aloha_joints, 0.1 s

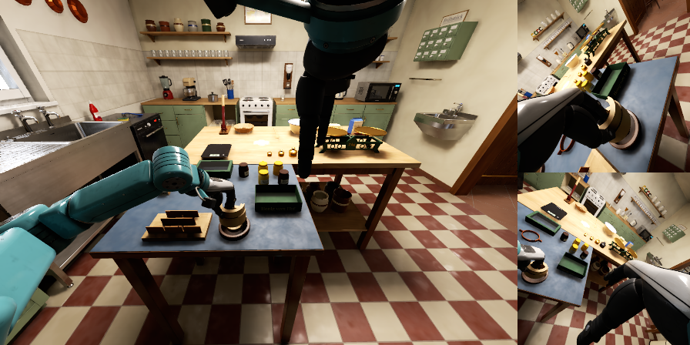R joints 138 4 -76 90 -88 104 -94, 407 47 376, 0 0 -100, 100 0 0, 96, tips 15 -12 123, 21 106 124, 4 106 125. L joints 60 62 -41 128 57 -85 45, 482 263 116, 2 -1 -100, -99 14 -2, 8, tips 15 -35 124, 24 -58 125, 7 -58 125. Torso joints 274. Camera 166 33 473, 80 31 -51, 36 -93 0
[1.051, 1.081, -0.713, 2.231, 0.988, -1.476, 0.793, 0.09, 0.015, -0.035, 0.124, 0.024, -0.058, 0.125, 0.007, -0.058, 0.125, 2.402, 0.075, -1.324, 1.570, -1.537, 1.820, -1.639, 1.00, 0.015, -0.012, 0.123, 0.021, 0.106, 0.124, 0.004, 0.106, 0.125, 0.274]

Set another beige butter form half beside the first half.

[0.986, 1.097, -0.727, 2.237, 0.927, -1.411, 0.807, 0.00, 0.016, -0.044, 0.121, 0.023, -0.053, 0.123, 0.006, -0.054, 0.123, 2.401, 0.076, -1.325, 1.570, -1.537, 1.820, -1.639, 1.00, 0.015, -0.012, 0.123, 0.021, 0.106, 0.124, 0.004, 0.106, 0.125, 0.274]
